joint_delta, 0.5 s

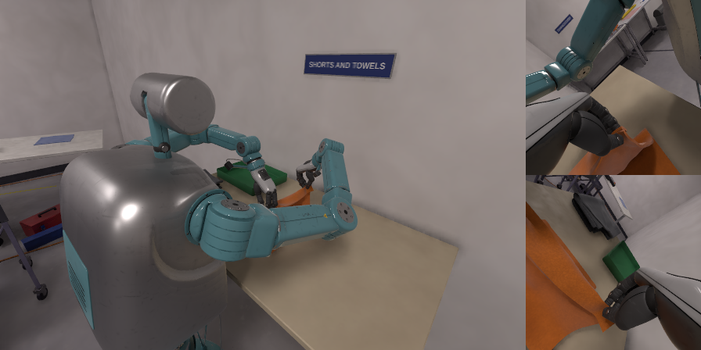R joints 80 21 -47 72 77 -80 -50, 625 -93 984, 24 -2 -97, 10 100 0, 0, tips 17 42 123, 22 57 125, 4 56 125. L joints 106 18 -91 108 99 -52 -5, 379 -74 984, 0 1 -100, 8 100 1, 2, tips 14 -40 123, 20 -57 125, 5 -57 125. Torso joints 253. Base. Camera -155 -526 1438, 69 59 -42, 66 -75 2

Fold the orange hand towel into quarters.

R494554524547520474507500t501523489i498482492m500491496 L516441522467510488514498t505474488i500518492m500509496 B500500500
